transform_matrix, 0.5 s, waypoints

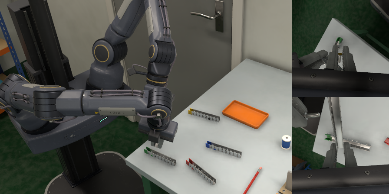R 515 87 72, -30 5 -95, 80 57 -21, 14. L 439 113 113, 12 -45 -88, -60 68 -43, 9. Camera 1279 -368 945, -69 40 -61, 57 81 -12
right matrix: -0.529 0.795 -0.296 0.515 0.822 0.567 0.054 0.087 0.211 -0.214 -0.954 0.072; gripper: 0.014
left matrix: -0.792 -0.600 0.117 0.439 -0.580 0.677 -0.453 0.113 0.192 -0.426 -0.884 0.113; gripper: 0.009

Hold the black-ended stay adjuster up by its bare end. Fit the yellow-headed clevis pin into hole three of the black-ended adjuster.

right matrix: -0.543 0.785 -0.298 0.515 0.813 0.581 0.048 0.087 0.211 -0.216 -0.953 0.072; gripper: 0.000
left matrix: -0.792 -0.598 0.121 0.445 -0.580 0.676 -0.455 0.115 0.190 -0.430 -0.882 0.109; gripper: 0.000
